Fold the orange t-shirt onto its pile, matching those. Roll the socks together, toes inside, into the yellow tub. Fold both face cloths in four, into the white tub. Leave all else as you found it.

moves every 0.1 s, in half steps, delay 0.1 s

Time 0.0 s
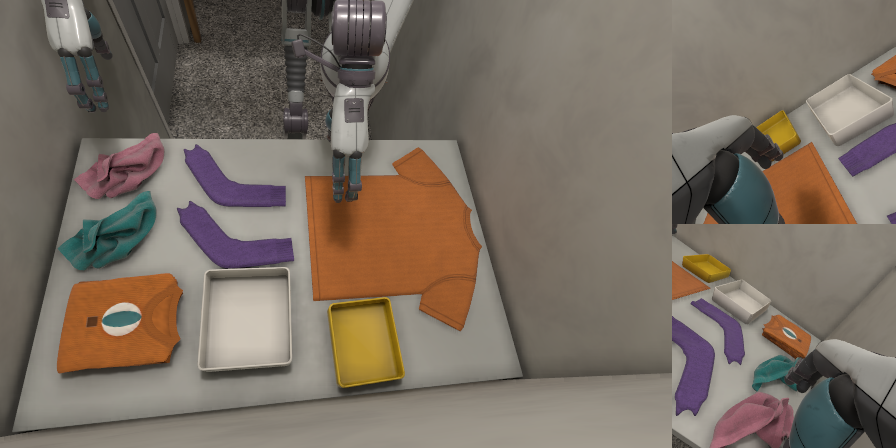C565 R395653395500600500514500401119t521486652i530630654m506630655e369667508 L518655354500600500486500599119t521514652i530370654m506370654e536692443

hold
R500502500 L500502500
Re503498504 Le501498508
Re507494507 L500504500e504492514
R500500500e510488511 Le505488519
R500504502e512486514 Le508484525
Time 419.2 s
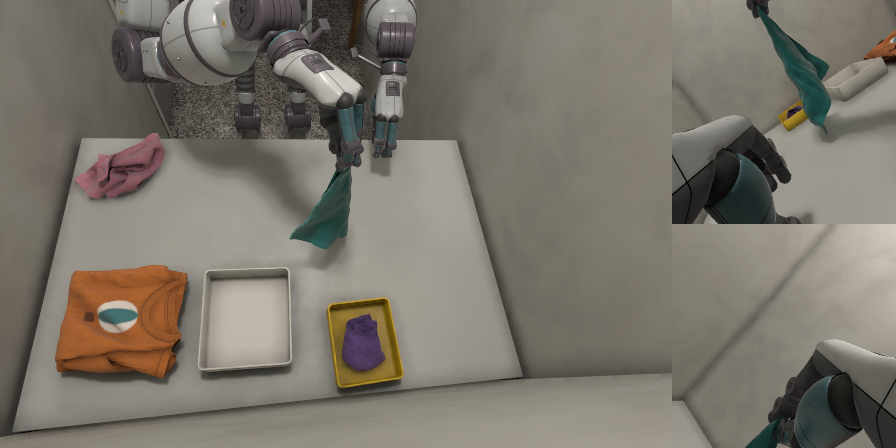C565 R518619334531576443548436440000t519550652i533561655m507559653e407663423 L549688395502593463496537593042t521473653i530411655m506411655e557674550

hold
hold
hold
hold
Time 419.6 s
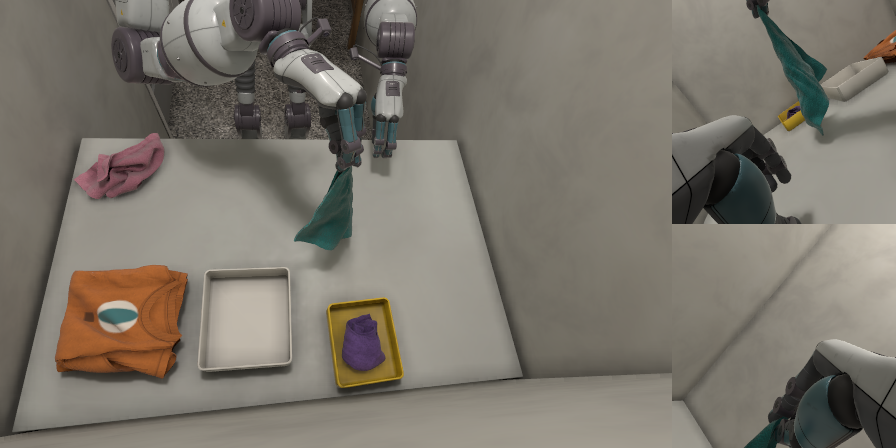C565 R518619334531576443548436440000t519550652i533561655m507559653e407663423 L549688395502593463496537593042t521473653i530411655m506411655e556674550

hold
hold
hold
hold
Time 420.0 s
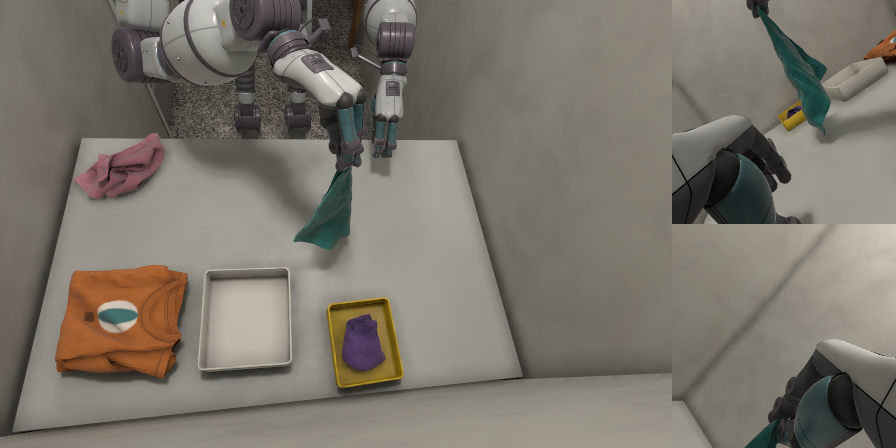C565 R518619334531576443548436440000t519550652i533561655m507559653e407663423 L549688395502593463496537593042t521473653i530411655m506411655e556674550

hold
hold
hold
hold
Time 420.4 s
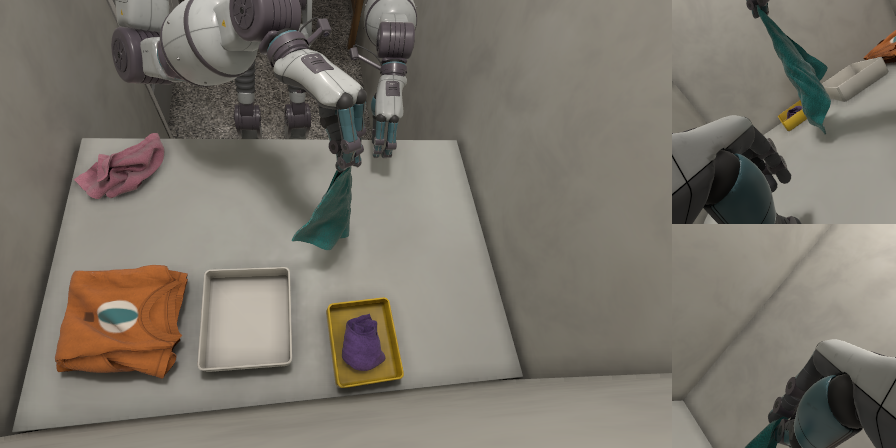C565 R518619334531576443548436440000t519550652i533561655m507559653e407663423 L549688395502593463496537593042t521473653i530411655m506411655e556674550

hold
hold
hold
hold
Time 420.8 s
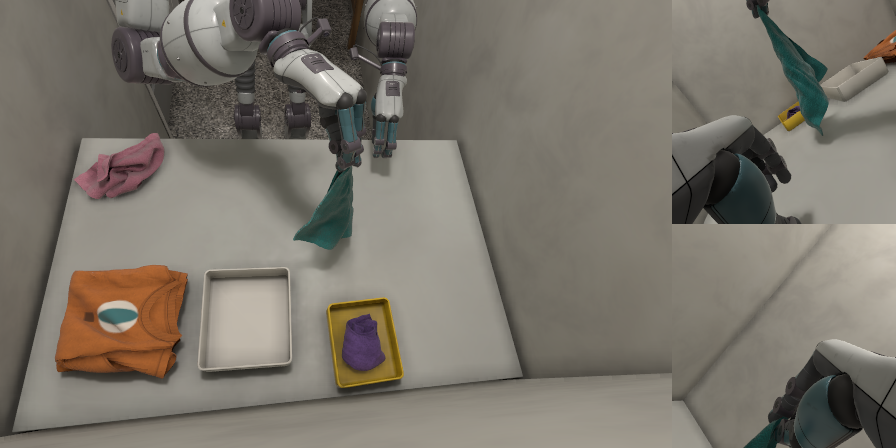C565 R518619334531576443548436440000t519550652i533561655m507559653e407663423 L549688395502593463496537593042t521473653i530411655m506411655e556674550

hold
hold
hold
hold
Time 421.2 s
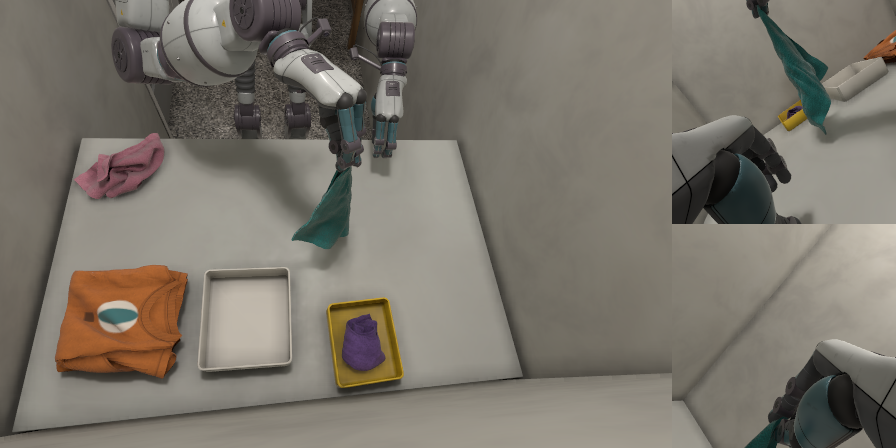C565 R518619334531576443548436440000t519550652i533561655m507559653e407663423 L549688395502593463496537593042t521473653i530411655m506411655e556674550

hold
hold
hold
hold
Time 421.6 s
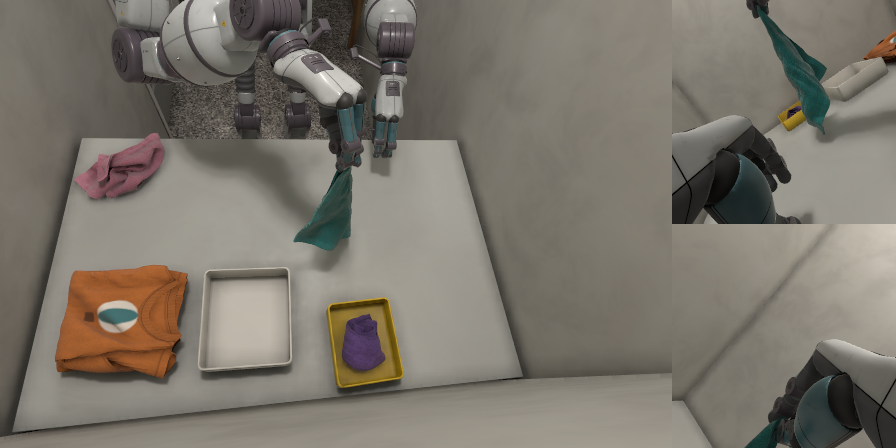C565 R518619334531576443548436440000t519550652i533561655m507559653e407663423 L549688395502593463496537593042t521473653i530411655m506411655e556674550

hold
hold
hold
hold
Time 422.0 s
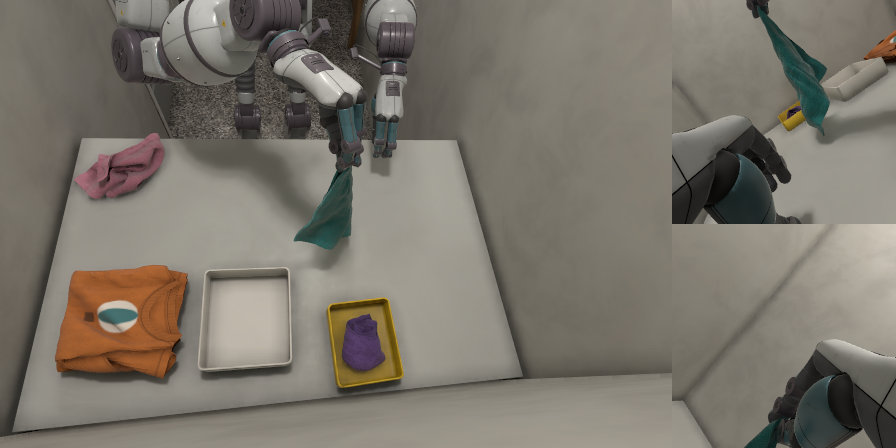C565 R518619334531576443548436440000t519550652i533561655m507559653e407663423 L549688395502593463496537593042t521473653i530411655m506411655e556674550

hold
hold
hold
hold
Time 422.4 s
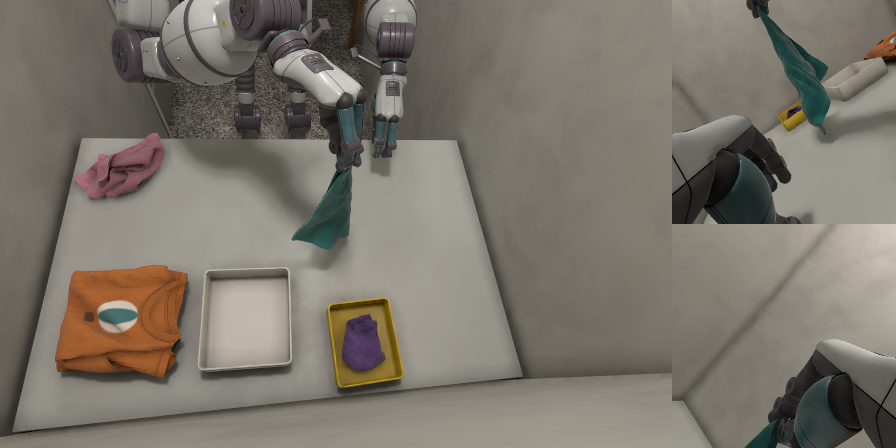C565 R518619334531576443548436440000t519550652i533561655m507559653e407663423 L549688395502593463496537593042t521473653i530411655m506411655e556674550

hold
hold
hold
hold
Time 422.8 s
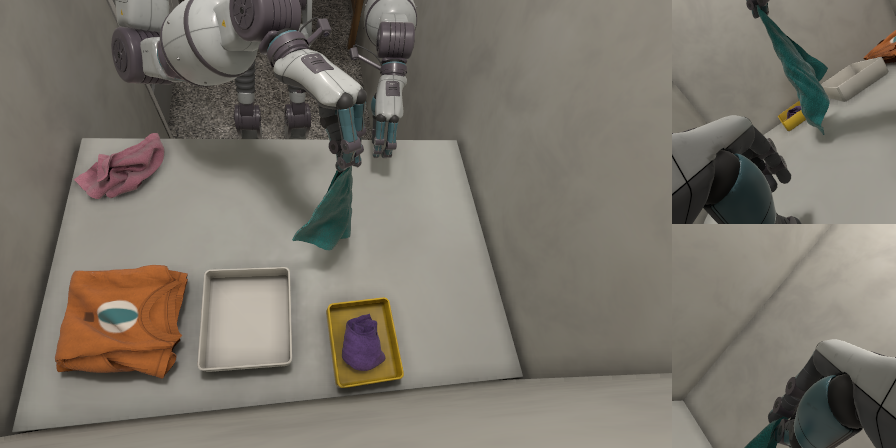C565 R518619334531576443548436440000t519550652i533561655m507559653e407663423 L549688395502593463496537593042t521473653i530411655m506411655e556674550

hold
hold
hold
hold
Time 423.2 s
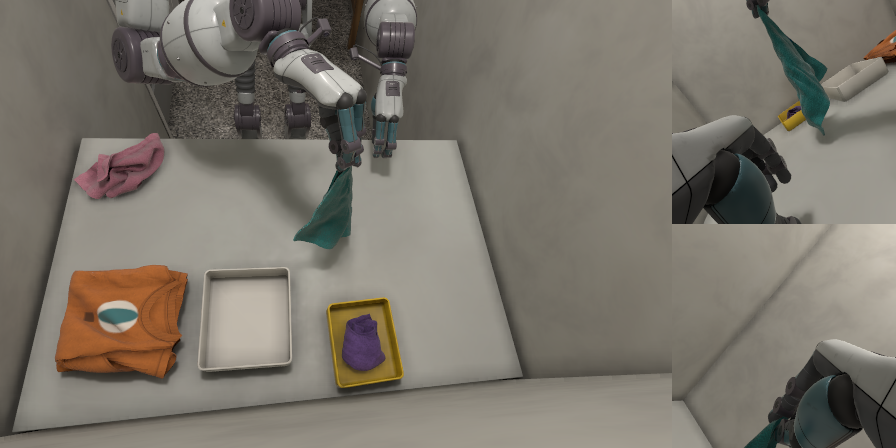C565 R518619334531576443548436440000t519550652i533561655m507559653e407663423 L549688395502593463496537593042t521473653i530411655m506411655e556674550

hold
hold
hold
hold
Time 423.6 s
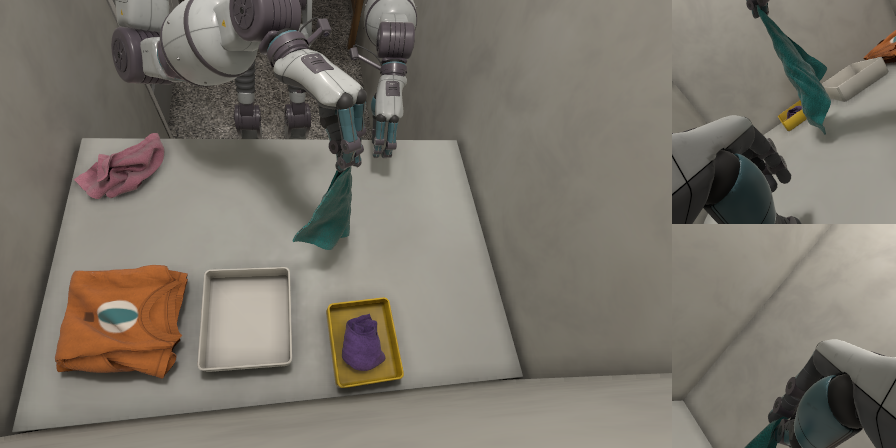C565 R518619334531576443548436440000t519550652i533561655m507559653e407663423 L549688395502593463496537593042t521473653i530411655m506411655e556674550

hold
hold
Re520512513
R502500500e544524531
Re560532541
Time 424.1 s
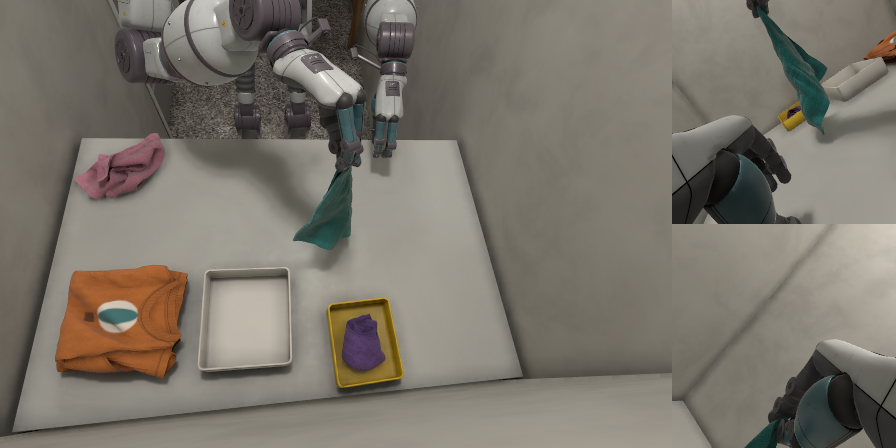C565 R518619333531576443548436440000t519550652i533561655m507559653e408664424 L549688395502593463496537593042t521473653i530411655m506411655e557674550

Re564530544
Re566528544
Re568522545
Re568518545
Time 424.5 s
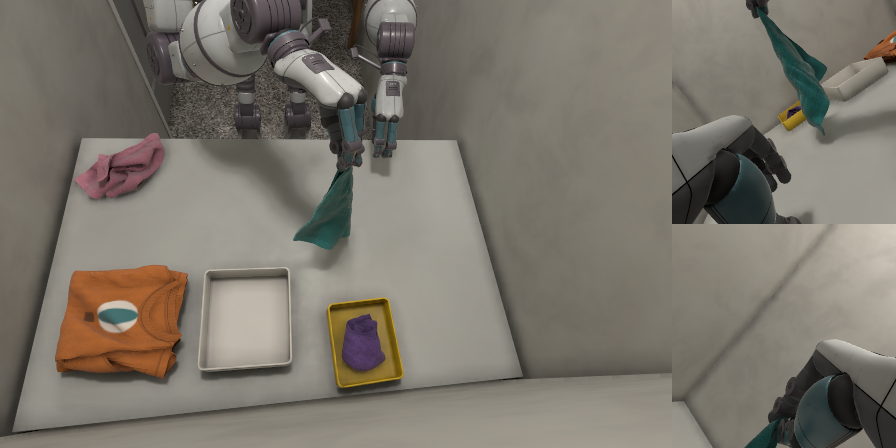C565 R518619334531576444548436440000t519550652i533561655m507559653e421670432 L549688395502593463496537593042t521473653i530411655m506411655e557674550

hold
hold
hold
hold
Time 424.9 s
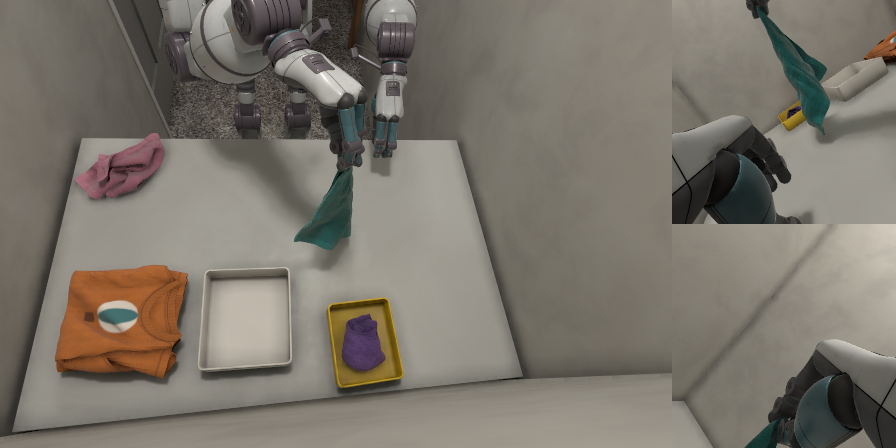C565 R518619334531576443548436440000t519550652i533561655m507559653e429672438 L549688395502593463496537593042t521473653i530411655m506411655e556674550

hold
hold
R500508502
R497516504502500502500e480502499
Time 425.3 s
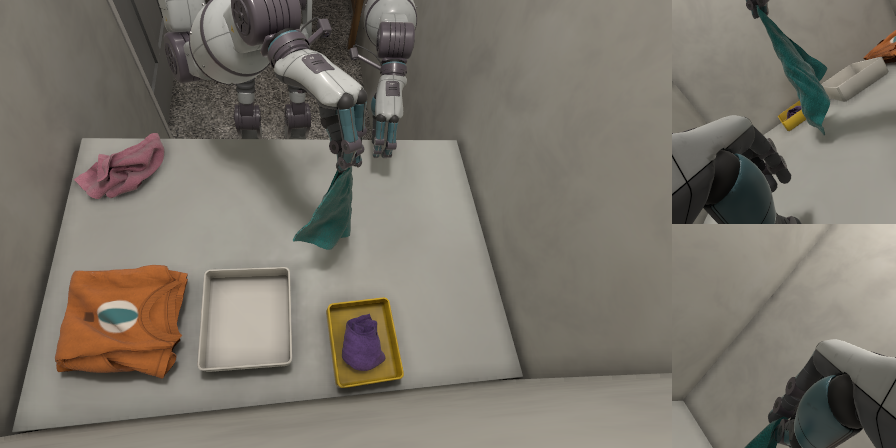C565 R518619333531576443548436440000t519550652i533561655m507559653e429672438 L549688395502593463496537593042t521473653i530411655m506411655e556674550

R495524505e468502495
R493522505502500502500e463500492
R493526505504500501500e464500497
R493522507504500501500e462498494
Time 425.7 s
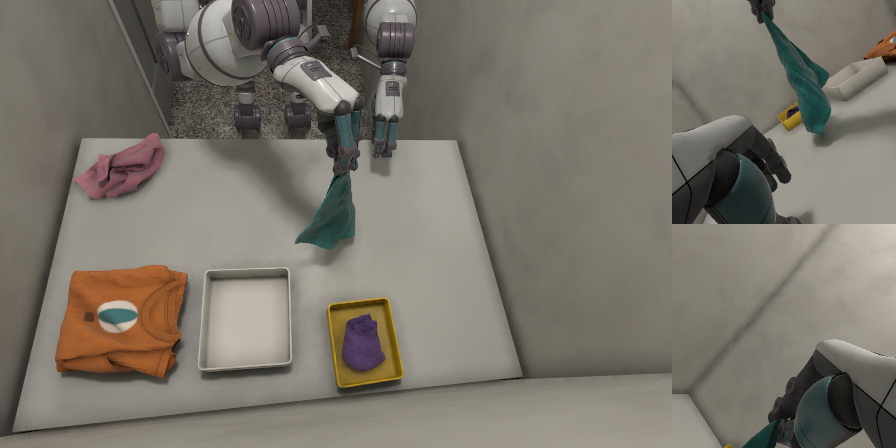C565 R517624334530578444549438439000t519550652i533561655m507559653e424673438 L549688395502593463496537593042t521473653i530411655m506411655e557674550

R493526509504500503500e453494487
R491528509505500505500e444490479
R488528510505500507500e441484475
R486528514505502507500e440482479
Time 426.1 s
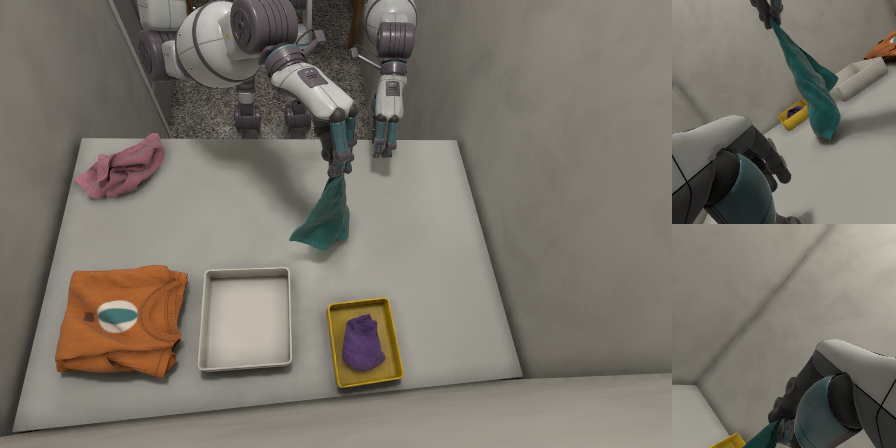C565 R515629336528580446550441437000t519550652i533561655m507559653e415672435 L549688395502593463496537593042t521473653i530411655m506411655e557674550

R483532518507502507500e455492493
R481530519507500507500e471500506
R480536523509500507500e478506513
R478536527509502509500
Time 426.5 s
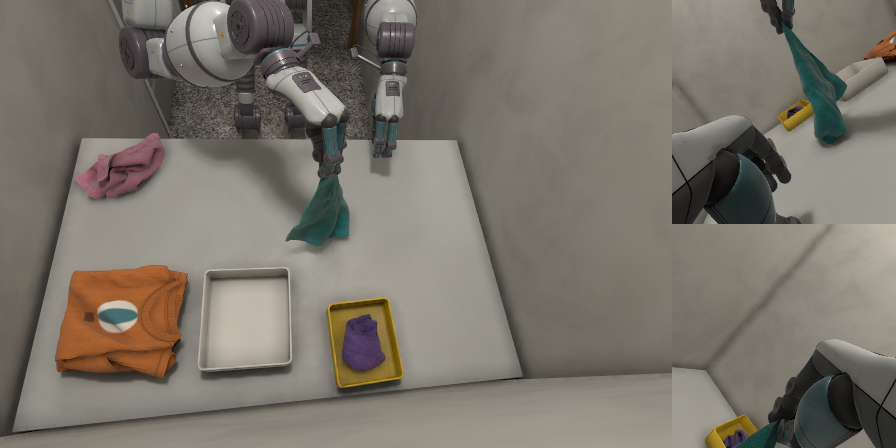C565 R512635339523583449552445435000t519550652i533561655m507559653e406670434 L549688395502593463496537593042t521473653i530411655m506411655e557674550

R473536528509502509500
R471536530509502509500
R469540534509502509500
R468542536508500511500
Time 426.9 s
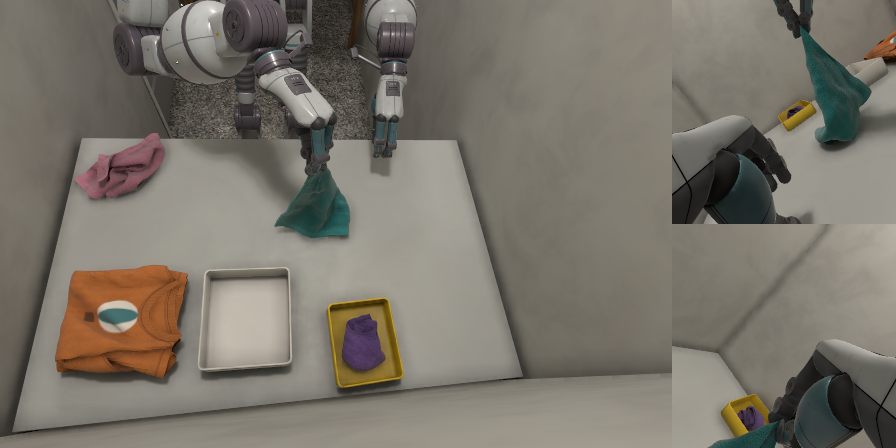C565 R506642345518587454554452431000t519550652i533561655m507559653e401672438 L549688395502593463496537593042t521473653i530411655m506411655e557674550

R466540535508500511500
R466540535510502512500
R466544535510502512500
R469544534510502512500
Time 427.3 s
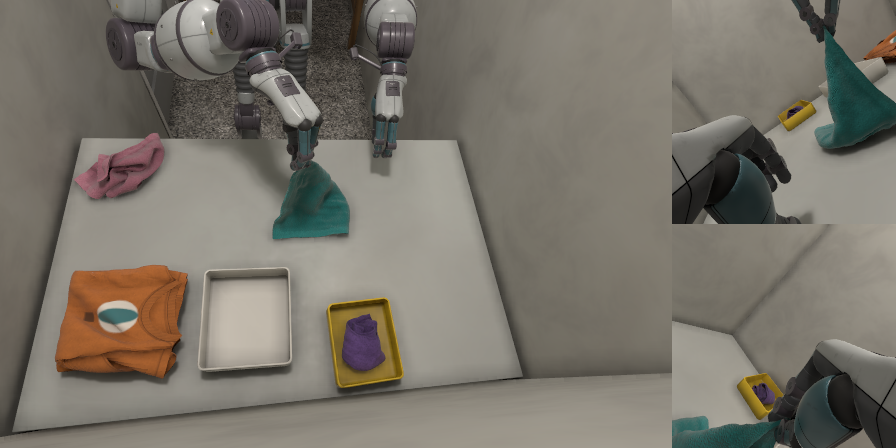C565 R499652354510591460557462428000t519550652i533561655m507559653e395673443 L549688395502593463496537593042t521473653i530411655m506411655e557674550

R469546534510502512500
R471546534508504511500
R471546532507502509500
R471544530507502509500
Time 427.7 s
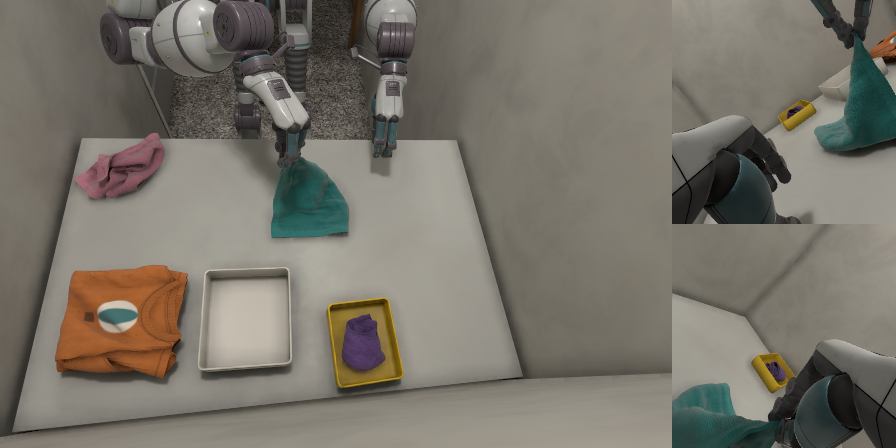C565 R492662361502594465559471425000t519550652i533561655m507559653e390675449 L549688395501593463496537593042t521473653i530411655m506411655e557674550

R471542530509502509500
R473542530509502509500
R473540528507502509500
R476536527505502509500
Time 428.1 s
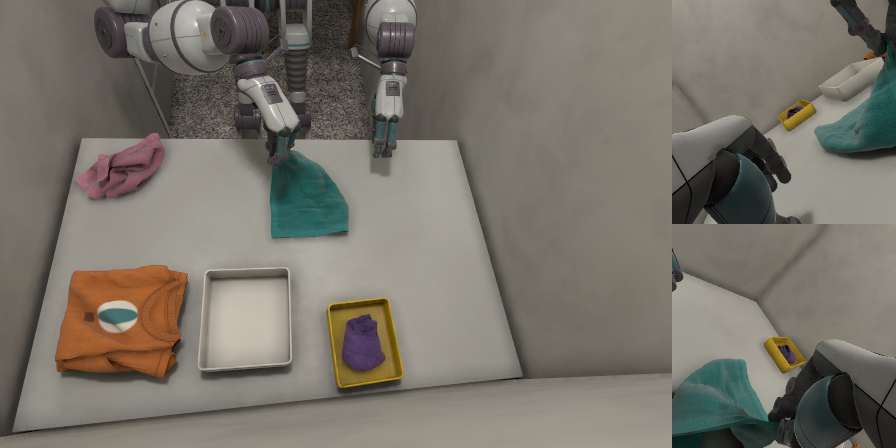C565 R487670367497595469559477423000t519550652i533561655m507559653e385675455 L549688395502593463496537593042t521473653i530411655m506411655e557674550

R478534525505502507500
R478532523507502507500
R479532521507502507500
R481530519505502507500
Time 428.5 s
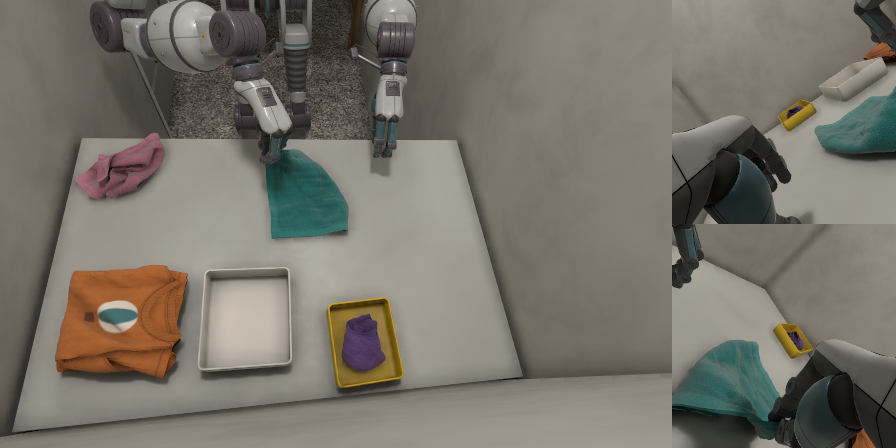C565 R482677372491596473559483421000t519550652i533561655m507559653e381676460 L549688395502593463496537593042t521473653i530411655m506411655e557674550

R483526518503502507500
R485522516503502505500e484498512
R485522516503502505500
R486522514503502505500
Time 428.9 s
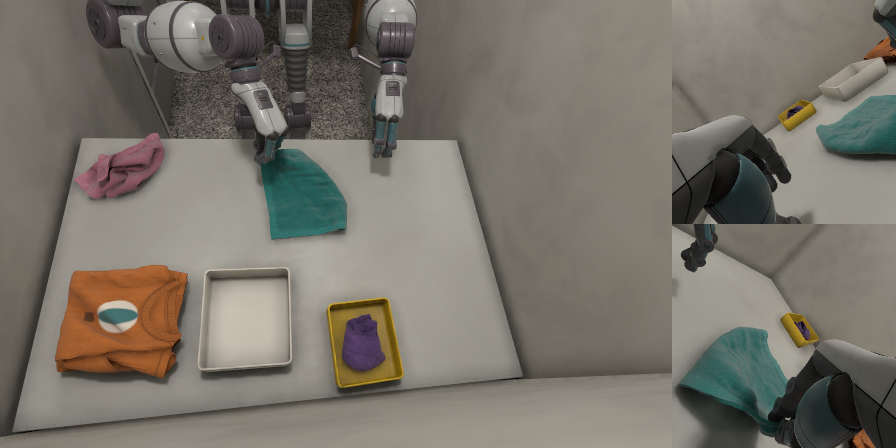C565 R478682376487596476559488420000t519550652i533561655m507559653e378676464 L549688395502593463496537593042t521473653i530411655m506411655e557674550

R488520514503502505500
R488516512503500505500
R490516513503500505500
R490516511
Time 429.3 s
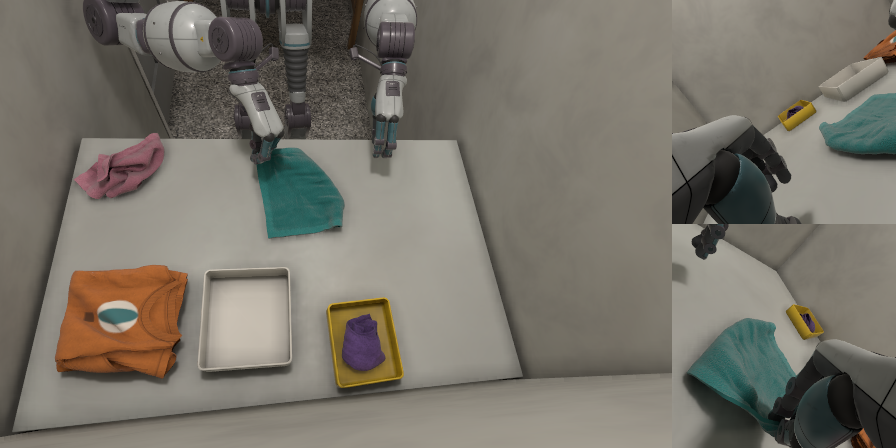C565 R475686379484596478558491419000t519550652i533561655m507559653e376676466 L549688395502593463496537593042t521473653i530411655m506411655e557674550

hold
hold
hold
R500500500
hold
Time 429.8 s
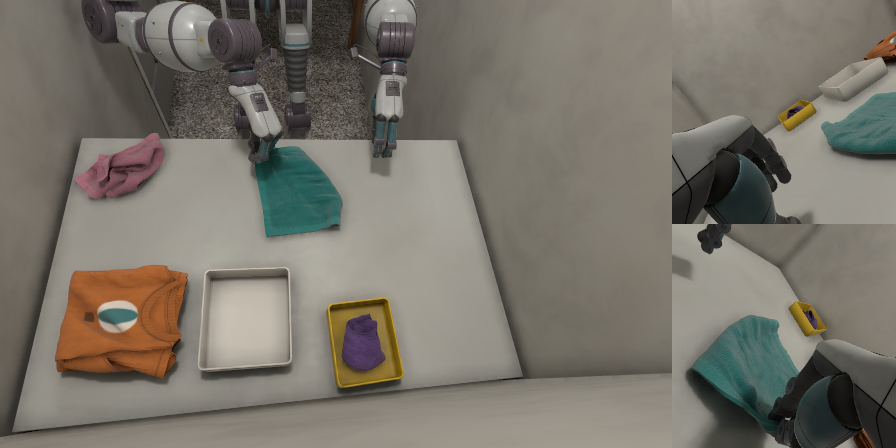C565 R474688380483596479558493419000t519550652i533561655m507559653e374676467 L549688395502593463496537593042t521473653i530411655m506411655e557674550

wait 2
Re509506507
Re528516527
Re546526545
Re557528553
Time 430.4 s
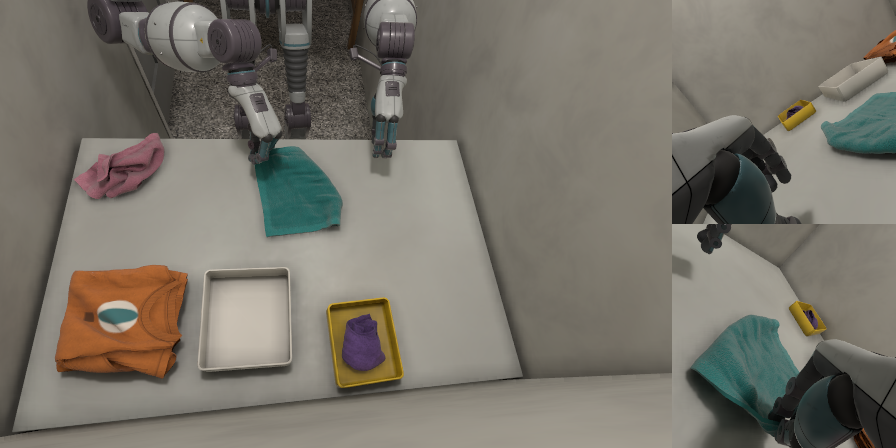C565 R474688380483596479558493419000t519550652i533561655m507559653e377677470 L549688395502593463496537593042t521473653i530411655m506411655e557674550

Re561526554
R502500500e561522552
Re547514537
hold
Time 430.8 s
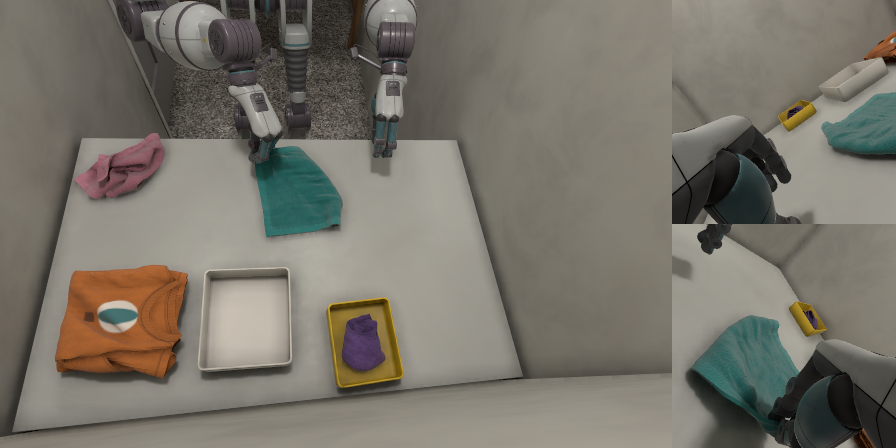C565 R474688380483596479558493419000t519550652i533561655m507559653e388682481 L549688395502593463496537593042t521473653i530411655m506411655e557674550

hold
R498500500
hold
hold
